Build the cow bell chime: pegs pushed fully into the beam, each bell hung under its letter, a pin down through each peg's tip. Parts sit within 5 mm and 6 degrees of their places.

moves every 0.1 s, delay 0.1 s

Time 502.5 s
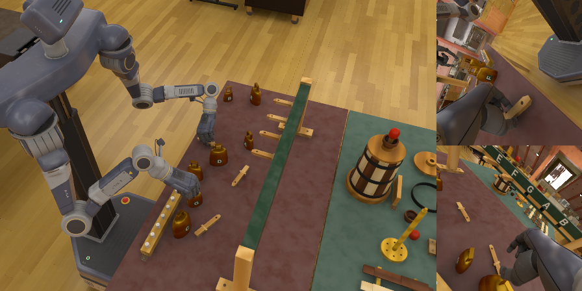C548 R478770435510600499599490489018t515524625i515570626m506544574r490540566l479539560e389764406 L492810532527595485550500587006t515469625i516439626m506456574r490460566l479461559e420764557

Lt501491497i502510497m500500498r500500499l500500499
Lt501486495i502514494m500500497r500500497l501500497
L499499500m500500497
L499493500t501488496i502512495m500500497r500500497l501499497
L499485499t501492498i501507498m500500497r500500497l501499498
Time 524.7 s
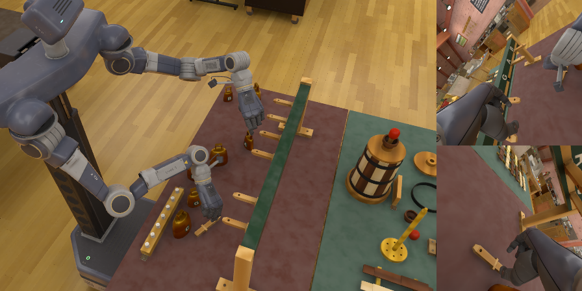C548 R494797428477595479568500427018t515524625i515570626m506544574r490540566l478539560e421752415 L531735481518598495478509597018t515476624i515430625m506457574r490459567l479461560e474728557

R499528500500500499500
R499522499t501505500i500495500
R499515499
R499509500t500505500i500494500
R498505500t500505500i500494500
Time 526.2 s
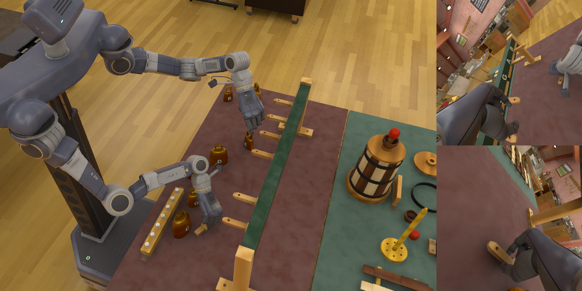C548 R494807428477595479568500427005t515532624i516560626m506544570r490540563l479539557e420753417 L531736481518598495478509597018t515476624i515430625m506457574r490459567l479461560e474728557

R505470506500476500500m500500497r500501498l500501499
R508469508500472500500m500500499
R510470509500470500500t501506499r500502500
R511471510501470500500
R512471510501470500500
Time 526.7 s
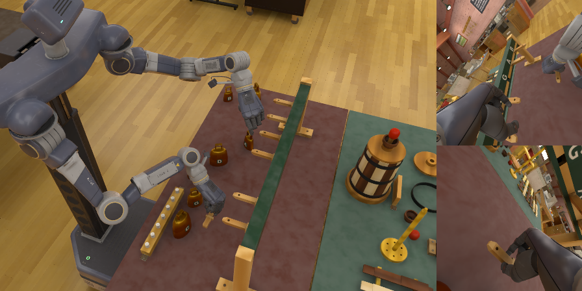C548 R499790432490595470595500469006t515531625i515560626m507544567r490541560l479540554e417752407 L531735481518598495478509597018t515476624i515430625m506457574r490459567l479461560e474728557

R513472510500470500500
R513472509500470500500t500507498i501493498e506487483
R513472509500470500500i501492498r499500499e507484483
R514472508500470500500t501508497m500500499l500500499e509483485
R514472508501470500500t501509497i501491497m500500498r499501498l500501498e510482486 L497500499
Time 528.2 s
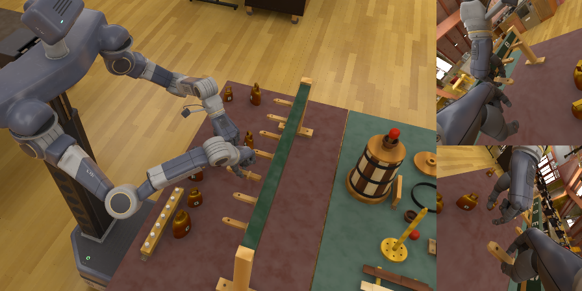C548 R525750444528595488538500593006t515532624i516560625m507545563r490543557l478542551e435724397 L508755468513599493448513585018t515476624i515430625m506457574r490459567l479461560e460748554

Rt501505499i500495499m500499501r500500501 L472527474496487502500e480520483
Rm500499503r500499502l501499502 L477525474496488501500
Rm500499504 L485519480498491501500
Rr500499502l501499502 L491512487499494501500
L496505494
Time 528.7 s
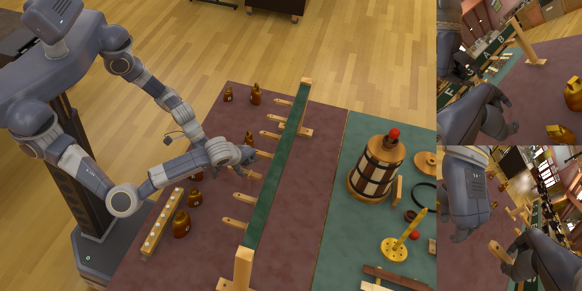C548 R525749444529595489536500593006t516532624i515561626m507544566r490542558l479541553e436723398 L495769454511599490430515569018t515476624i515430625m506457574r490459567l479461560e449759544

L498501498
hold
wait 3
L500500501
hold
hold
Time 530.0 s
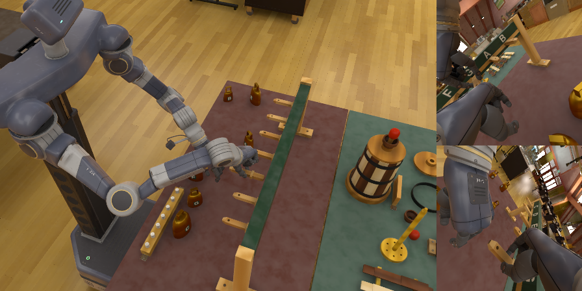C548 R527750443531594489533500594006t516532624i515561626m507544567r490542559l479540554e436723398 L499768452511599490429515568018t515476624i515430625m506457574r490459567l479461560e452757543

R503499498 L512495496
R503499499 L511496495
R504499499 L510498495
R503499498 L509498496
R501499499 L505498498e506495500
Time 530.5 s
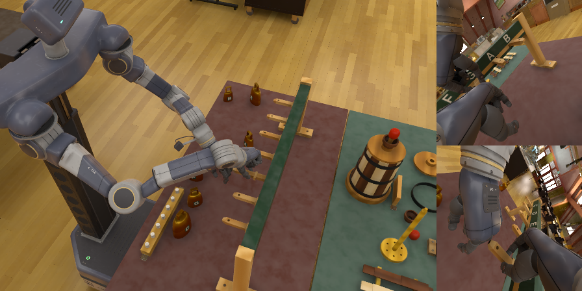C548 R530750442532594489532500595006t516532624i515561626m507544567r490542559l479540554e438721400 L506767449511599490429515568018t515476624i515430625m506457574r490459567l479461560e459753540

Le503497502
L499500500
Rt499507498i501493498
Rt499508498i501492498
Ri501491497m500500499r500500499l500500499
R500500499t499510498i502490497m500500498r500501498l500501498 L502500500
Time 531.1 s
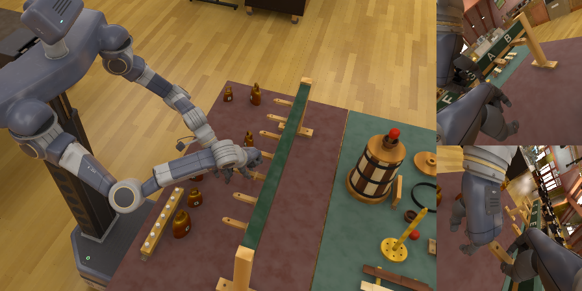C548 R530750442532594489532500595005t516532624i515560626m507544567r490542559l479540554e438721400 L506767449511599490429515568018t515476624i515430625m506457574r490459567l479461560e460752540

Rm500500497 L507500499
R501499499r500501498 L511500497
R503500498t499509497m500501498l500501499 L514501497m500499501
R504500498t500504499i501495499m500501500 L519501497
R504500499t501500500i500499500m500500501r500500501l500500501 L523501497
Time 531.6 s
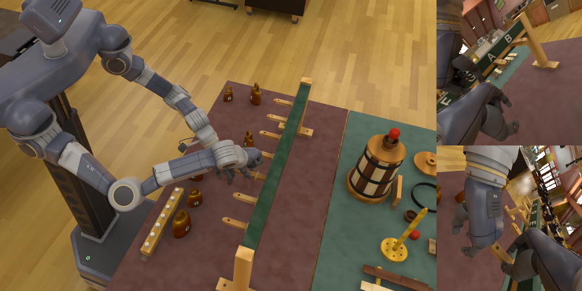C548 R531749442532594489533500595005t515532625i516561626m507545563r490543557l478542552e438721401 L509767447512599489429517569017t515476624i515430625m506458572r490460566l479461560e461751540

R504500499t502498500i500501500l500499501 L524500496
R503498498t502497500i500502499 L523500495
R502493498t501496500i500503499 L522500496m500498503
R500486499t500493500i500508499m500500502r500499502l501500501 L521501499
R500482500i499507500m500498504r500498504l500500503 L521501500r499500501
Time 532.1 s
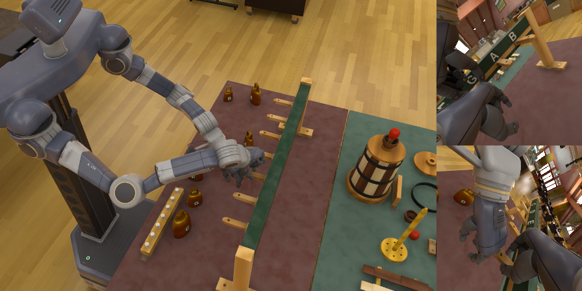C548 R532747441532594489532500595011t516528625i516564625m507544565r490543558l478541552e440719402 L516767445514598488430518569017t515476624i515430625m506459572r490460565l479461560e464749537

R503481499t499497500m500499507r500500504l501498505 L521501500
R505484498i499501500m499500506r500500504e503487498 L514501501502499505500r499499501
R505489498m499501505l500500502 L502499501m500496505e507493500
R503495498r500500502l500500502 L490498503m500496505r499498502e504497502
Rm500500502r500500502 L479497507m500495505e498502504
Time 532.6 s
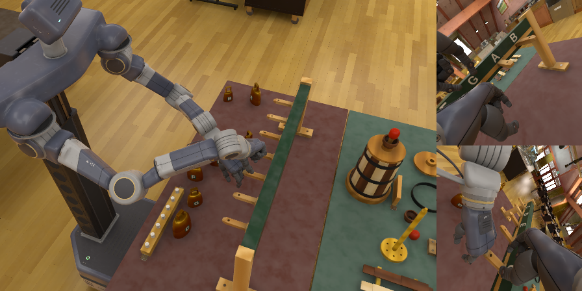C548 R532738441532594489532500595018t515524625i515570625m506544573r490541564l478540557e441713401 L516767445516598487430520568018t515476624i515430625m506457574r490460566l479461560e463749538

R497497501 L477497508m500497502e495503504
Rr500499501 L485496506m500500499r501500499e498501502
Rl500500501 L493498502m500502497r501501499e502499500
Rr500499501
Lm500501499
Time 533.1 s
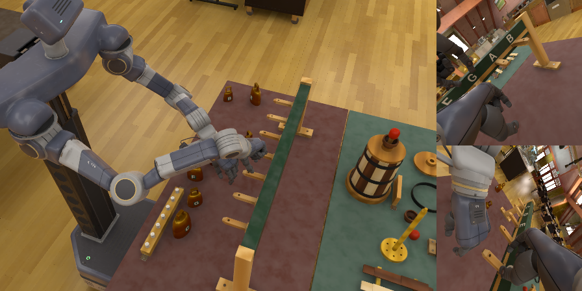C548 R532738441532594489532500595018t515524625i515570625m506543574r490540566l478539560e441713401 L510766448512599489429516568018t515476624i515430625m506456575r490460566l479461560e462751540

Lm500501500
R498499499 L498499501
R494498494 L494500504502498498500
R489498485 L490501508504496497500
R485498471 L485503514507493496500
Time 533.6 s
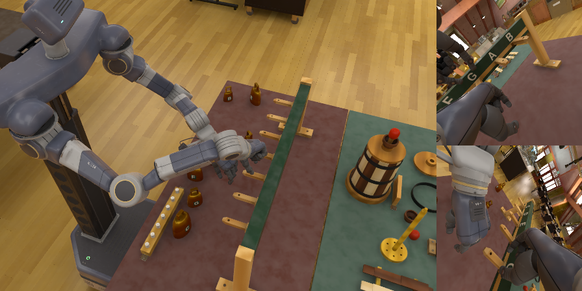C548 R531737438532594489532500595018t515524625i515570625m506543574r490540566l478539560e439714398 L508767449514599492427515567018t515476624i515430625m506456575r490460566l479461560e460752540

R481499460 L481504519510491495500
R479499453e481506474 L479505522512489494500
R479499451e481504475 L478504524514488494500t500505500i500495500
R479499451e481503477 L477504524514488495500
R479499451 L478504524514489495500
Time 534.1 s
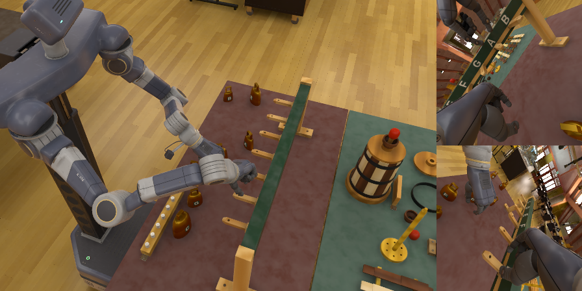C548 R520737413532594489532500595018t515524625i515570625m506543574r490540566l478539560e429718385 L498769462522596517416510554023t515479624i515427625m506456575r490460566l479461560e456755539

R479499451 L478504524515489496500
R479500452 L477504524515489496500e503499491
R479499452 L477504524515489497500
R478498452 L478503522515489497500e487510486
R480498456 L480502519513491498500e456527479
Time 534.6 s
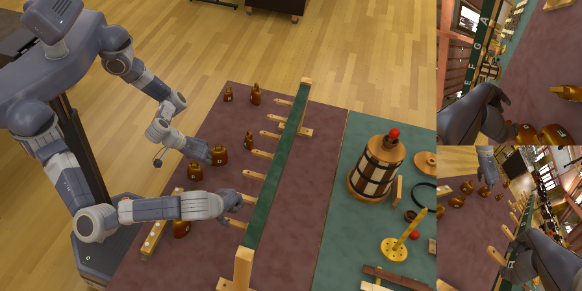C548 R510737389532594489532500595018t515524625i515570625m506543574r490540566l478539560e421719377 L487771474523587543408505539025t515481624i515425625m506456575r490460566l479461560e456756536

R481498460 L481503518512492499500e440531478
R480498461 L484504518511493499500e449522483
R479497460 L488503514508495499500e465512490
R482497464 L493502509505497500500e480505494
R487498474 L497501505
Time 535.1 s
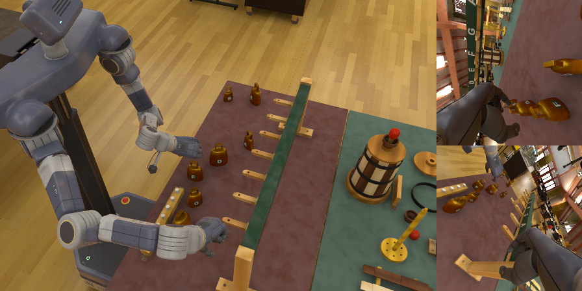C548 R499736366532594489532500595018t515524625i515570625m506543574r490540566l478539560e413717370 L479772483518577561404500528025t515481624i515425625m506456575r490460566l479461560e432767527

R493499486
R497499496
hold
hold
hold
hold
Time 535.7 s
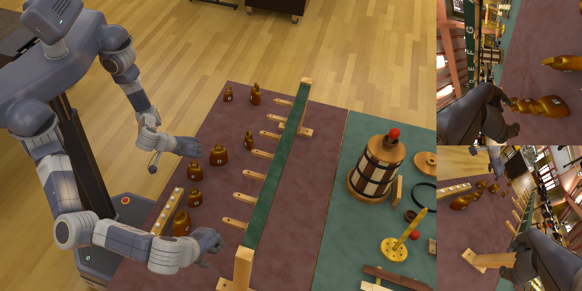C548 R497736360532594489532500595018t515524625i515570625m506543574r490540566l478539560e411714369 L479772484517577562404500528025t515481624i515425625m506456575r490460566l479461560e430768527

R500499503
R500499504
hold
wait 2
L499506501
L499514501
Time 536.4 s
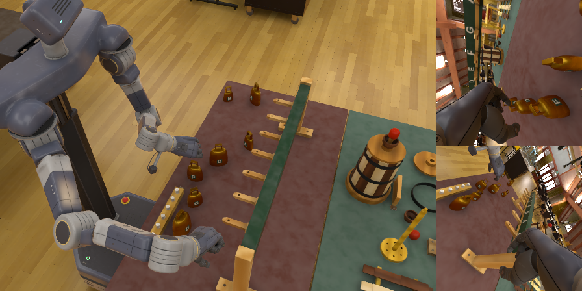C548 R497736361532594489532500595018t515524625i515570625m506543574r490540566l478539560e412715369 L479772484518577562404500528025t515481624i515425625m506456575r490460566l479461560e429768527

L499523502
L499528502
L499527501500499499500
L499523501t500496500i500504500
L499516501500500500500i500505500
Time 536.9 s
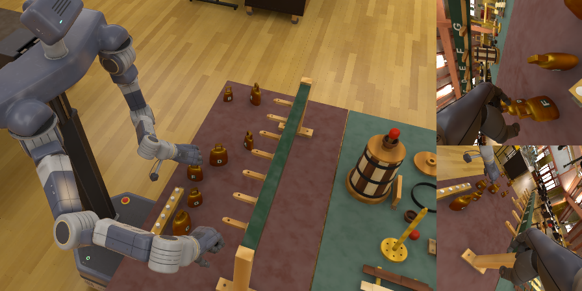C548 R497736361532594489532500595018t515524625i515570625m506543574r490540566l478539560e412715369 L478784484517576562404500527025t515481624i515425625m506456575r490460566l479461560e423769530

L499510502t500496500
L500505501t500497500i500505500
Lt500497500i500505500
Li500505500
L499500501t500497501i500505500
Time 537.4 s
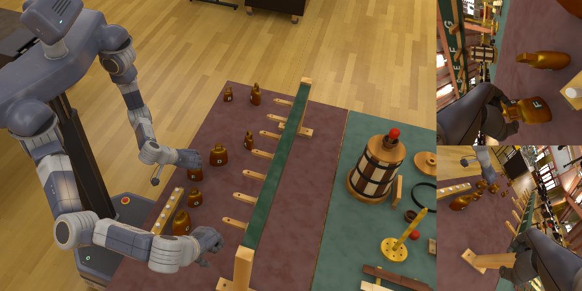C548 R497736361532594489532500595018t515524625i515570625m506543574r490540566l478539560e412715369 L478790484517576562404500527016t515475624i516433626m506457575r490460566l479461560e420769531

Lt500501500i500501499
Lt500495499i500506498m500500499r500500499l500499499
Lt501489497i501511497m500500497r500500497l500500497
Lt501485496i501513496l501500497
Li502512497m500500497r500500497l501499497
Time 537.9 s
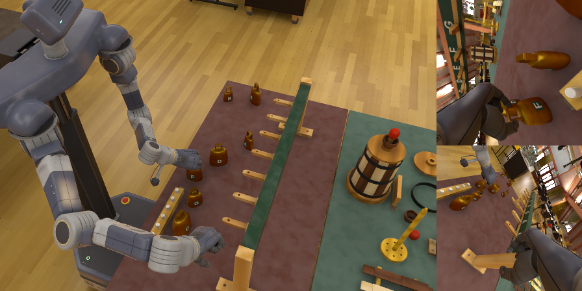C548 R497736361532594489532500595018t515524625i515570625m506543574r490540566l478539560e412715369 L478790484517576562404500527014t515475624i515435625m506456573r490460564l479461558e420769531

Li502513497m500500497r500500497l501499497
L500499502m500500497r500500497
Lm500500497r500500497l500500498
Lm500500497r500500497l500500498
hold
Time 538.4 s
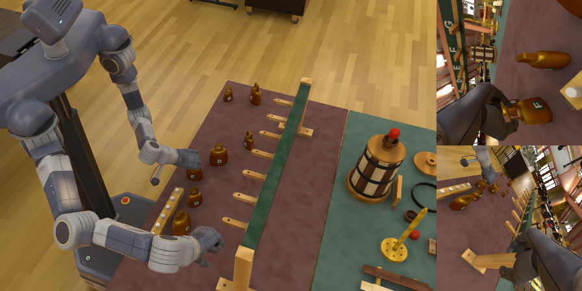C548 R497736361532594489532500595018t515524625i515570625m506543574r490540566l478539560e412715369 L478790484517576562404500527013t515474624i515435625m507456568r490460560l479460554e420769531

Lm500500497r500499498l500499498
hold
L499497501i502514496m500500497r500499498
L499491501
L502484498500504500500m500499498r499499499l500499499
L506479494500511500500
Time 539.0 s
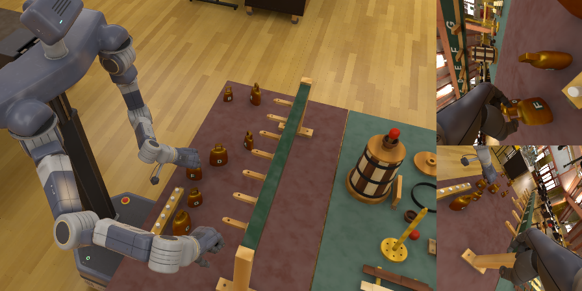C548 R497736361532594489532500595018t515524625i515570625m506543574r490540566l478539560e412715369 L478787484518576562404500527013t515474624i515435625m507456564r491459557l479459552e420769531

L511479487500518500500
L516482481500524500500r500498499
L521484478499527500500
L524484479499528500500
L526484482500528499500
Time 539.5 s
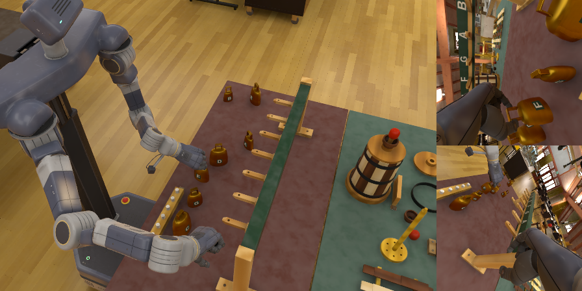C548 R497736361532594489532500595018t515524625i515570625m506543574r490540566l478539560e412715369 L488778474540577550422499563014t515474624i515435625m507455563r490457556l478458551e422769531

L528483486499528499500
L529481490499528500500
L530479494499529500500e521496506
L530477499499529500500
L530476504500528500500
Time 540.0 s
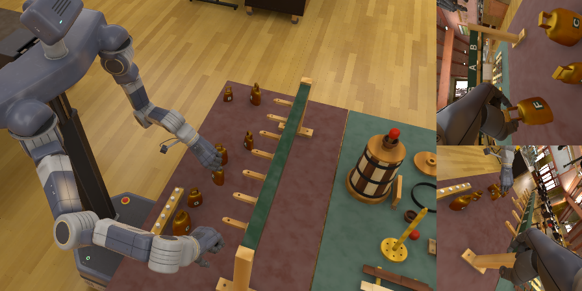C548 R497736361532594489532500595018t515524625i515570625m506543574r490540566l478539560e412715369 L506767466561577520470499595014t515474624i515435625m507455563r490457556l478458551e431767533

L529475507500528500500
L528475509499528500500
L527475511499528500500
L526476511500527500500
L522479509499522500500
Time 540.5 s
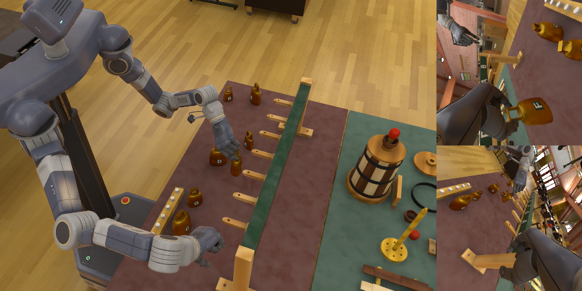C548 R497736361532594489532500595018t515524625i515570625m506543574r490540566l478539560e411715369 L522754470563577487520499598014t515474624i515435625m507455563r490457556l478458551e452758541

L516485505499516500500
L508491502499509500500
L502496501
L499499500500501500500
hold
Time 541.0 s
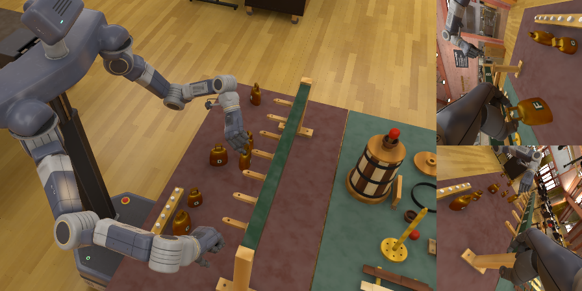C548 R497736361532594489532500595018t515524625i515570625m506543574r490540566l478539560e411715369 L527749470560576477535501594014t515474624i515435625m507455563r490457556l478458551e458753543

hold
L499499501
L500499500t499487497
L505499497
L510499494499501501500
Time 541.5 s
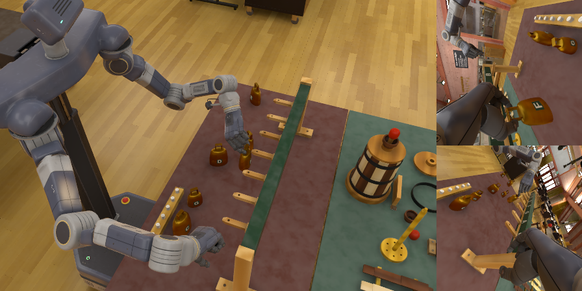C548 R497736361532594489532500595018t515524625i515570625m506543574r490540566l478539560e411715369 L527749470560577477536500593014t515474624i515435625m507455563r490457556l478458551e459752543

L514500493
L518500493
L519500493500501500500
L519499494
L518499493
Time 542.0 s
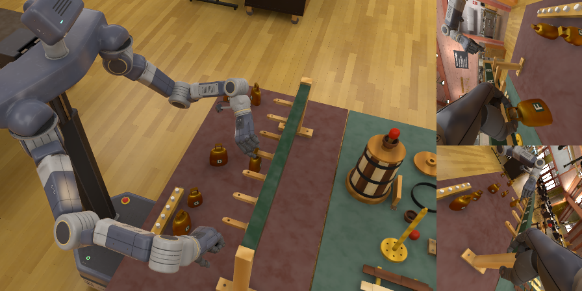C548 R497736361532594489532500595018t515524625i515570625m506543574r490540566l478539560e411715369 L537750466559577475537501593014t514474624i515435625m507455563r490457556l478458551e465748540

L517500494
L512502496
L507503498t502486497
L502502499
hold
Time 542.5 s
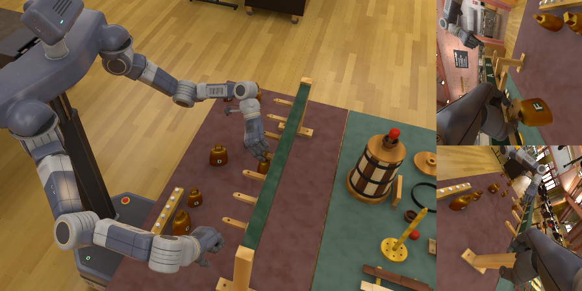C548 R497736361532594489532500595018t515524625i515570625m506543574r490540566l478539560e411715369 L544751463559577475537501593014t514474624i515435625m507455563r490457556l478458551e469743537

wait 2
Lt501490498i502510497
L499499501t500497499i500503499
Lt500501500i500499500
Lt500502500i500498500
Lt500503500i500497500
Lt500504500i500496500
Lt500506500i500492500m500501505r500502504l500502504
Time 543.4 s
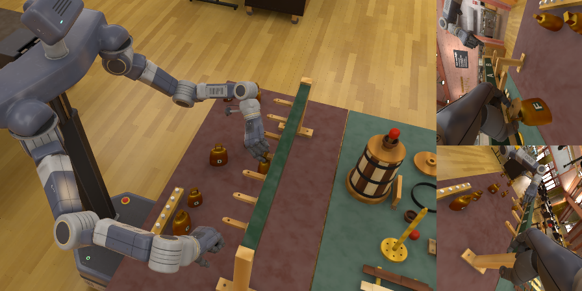C548 R497736361532594489532500595018t515524625i515570625m506543574r490540566l478539560e411715369 L544751463559577475537501593019t514477624i515432625m507455563r490457556l478458551e469743537

Lt501504500m500501506l500501503
Li500496500m500500507r500502507l501502506
L498498501m500500506r500500504l500500503
L497492502m500500505r500500504l500500503
L495486503500499500500r500500502l500500502
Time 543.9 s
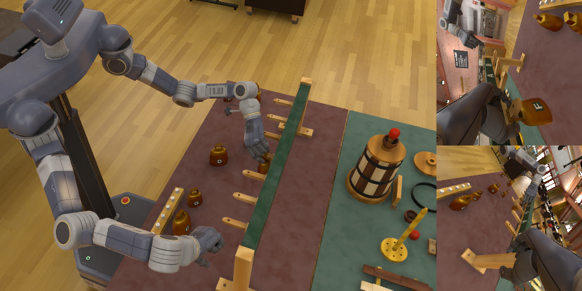C548 R497736361532594489532500595018t515524625i515570625m506543574r490540566l478539560e411715369 L544751463559577475537501593026t515481624i515425626m507456572r490459563l478460557e469743537

L490482505500497500500r500500502
L485481509500495500500r500500502
L479483519500491500500l501500501e491508514
L475486531500487500500r500501501
L478495541500485500500m499500501
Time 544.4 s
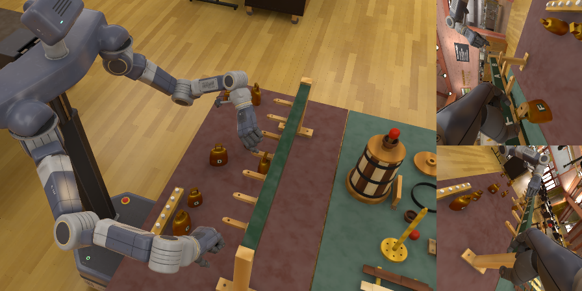C548 R497736361532594489532500595018t515524625i515570625m506543574r490540566l478539560e411715369 L535741472562577484524501597026t515482624i515425626m507456574r490459566l479460559e465746542

L485504546500484500500l500501501
L491511547500484500500
L496515547500484500500
L499519546501484500500
L501521544501484500500
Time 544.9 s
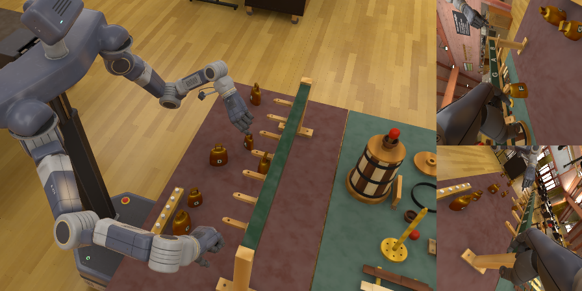C548 R497736361532594489532500595018t515524625i515570625m506543574r490540566l478539560e411715369 L531746495564577501497502600026t515482624i515425626m506456574r490460566l479461560e453755548

L503524543501484500500
L506526542501484500500
L507528540500484500500
L508531537500484500500
L508534532501484500500
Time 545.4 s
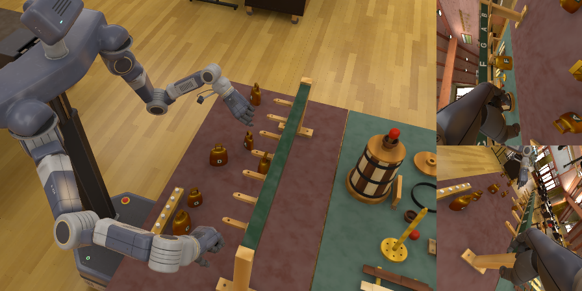C548 R497736361532594489532500595018t515524625i515570625m506543574r490540566l478539560e412715369 L534760518561577520468501595026t515482624i515425626m506456574r490460566l479461560e438763547

L507534526501486500500
L504527517500490500500
L501518508500495500500
L500509503500498499500
hold
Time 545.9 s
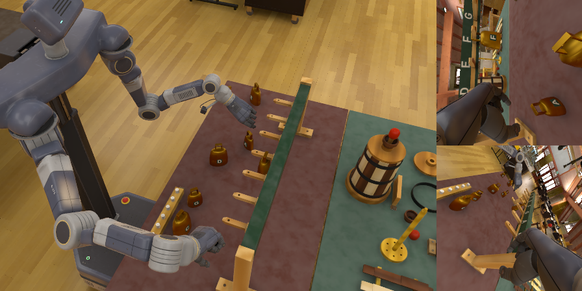C548 R497736361532594489532500595018t515524625i515570625m506543574r490540566l478539560e412715369 L537775528556577531451500587026t515482624i515425626m506456574r490460566l479461560e429767543

hold
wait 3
L499499499
hold
hold
hold
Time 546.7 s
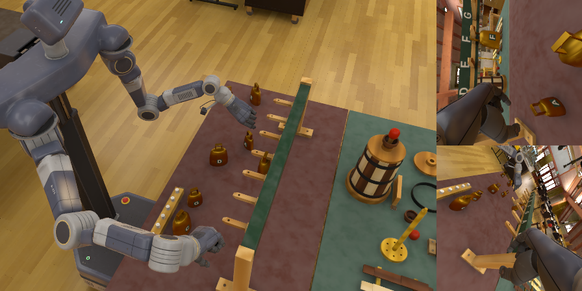C548 R497736361532594489532500595018t515524625i515570625m506543574r490540566l478539560e412715369 L537775528556577532450501587026t515482624i515425626m506456574r490460566l479461560e428767542

L499506501
L499514501
L499523501
L499528501501499500500
L499528501
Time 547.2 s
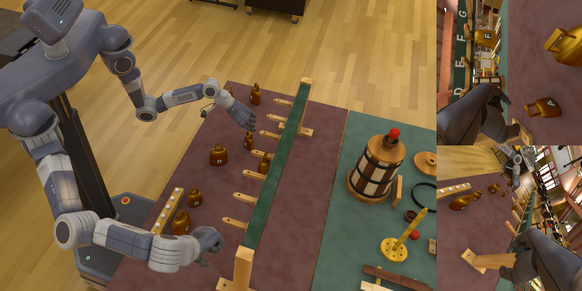C548 R497736361532594489532500595018t515524625i515570625m506543574r490540566l478539560e412715369 L537783528556577532450500587026t515482624i515425626m506456574r490460566l479461560e425768540

L498524500500500500500t500496500i500505500
L499516501t500495500
L499509501i500506500
L499504501t500496500i500506500
L499502500t500497500i500506500
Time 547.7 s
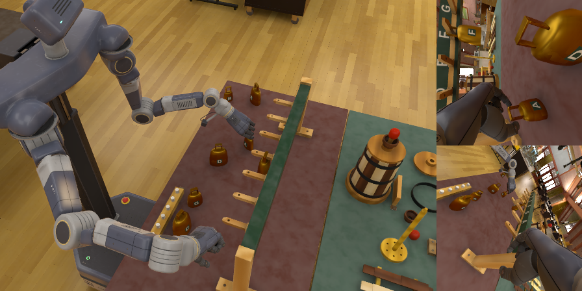C548 R497736361532594489532500595018t515524625i515570625m506543574r490540566l478539560e412715369 L536792528556577532450500586019t515477624i515430626m506456574r490460566l479461560e422769539

Lt500497500i500506500
Lt500496500i500506499
Lt500497500
Lt501492498i501509497m500500498r500500498l500499498
Lt501486497i502514496m501500497r500500497l501500497
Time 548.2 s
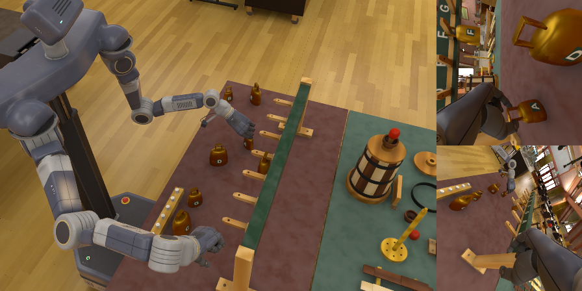C548 R497736361532594489532500595018t515524625i515570625m506543574r490540566l478539560e412715369 L536793528556576532450500587015t515475625i515435626m506456574r490460566l478461559e422769539

Lt501486496i502514496r500500497l501499497
L499498501t501485496i502515496m500500497r500500497l501499497
L499493501m500500497r500500497
L499486499500501500500m500500497r500500497l500500498
L496478491500505500500m500500497r500500497l500500498
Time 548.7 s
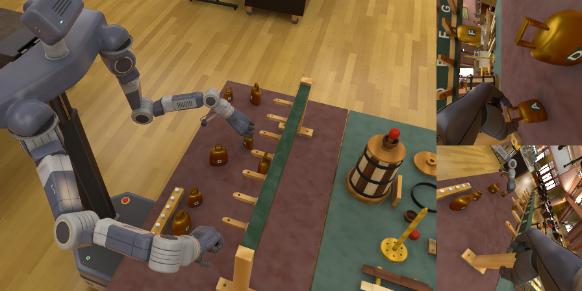C548 R497736361532594489532500595018t515524625i515570625m506543574r490540566l478539560e412715369 L536791528556577532450500587014t515474624i515436626m507456570r490460561l479460555e422769539

L492474480500509500500
L488474468500513500500m500500497r500499497l500499498
L486476459500516500500e509497507
L485478455500518500500m500500497l500499498
L485481455500518500500
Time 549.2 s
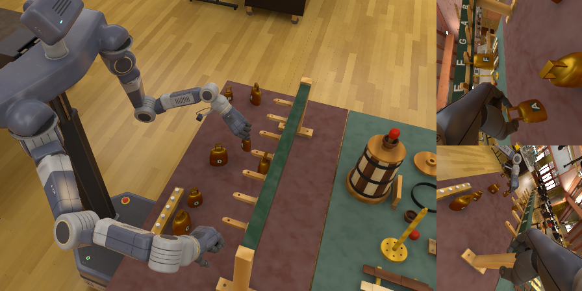C548 R497736361532594489532500595018t515524625i515570625m506543574r490540566l478539560e412715369 L531778512562576520470499596014t515474624i515436626m507456566r490459557l479459552e426768541

L485482454499518500500m500499498r499499499l500499499
L484483453499517500500
L485483453500517500500
L485484453500518500500m500500499r500498499
L485484454499518500500
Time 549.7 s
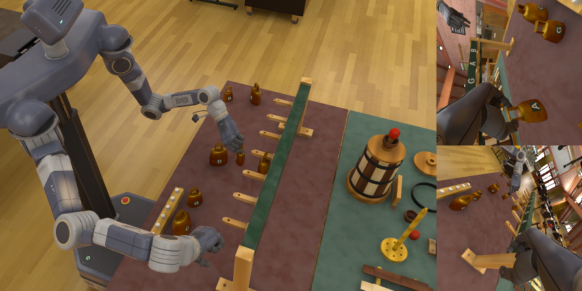C548 R497736361532594489532500595018t515524625i515570625m506543574r490540566l478539560e411715369 L523768483564576496507499600014t515474624i515436626m507455563r490458556l478458551e436765543

L486484453499517501500
L486484453500516500500
L486484453500515500500
L486484453499510500500
L486484452499506500500
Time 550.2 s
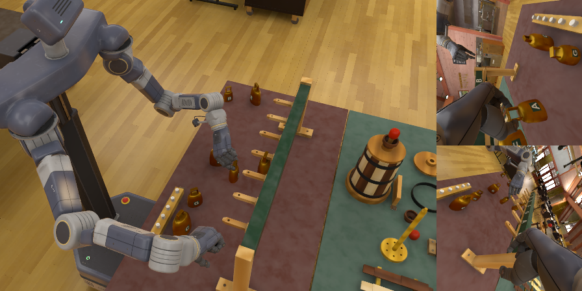C548 R497736361532594489532500595018t515524625i515570625m506543574r490540566l478539560e411715369 L516760456560577479533500594014t515474624i515436626m507455562r490457556l478458551e452758538

L486484451e526484480
L487483452
L488483454
L490485457
L494488467
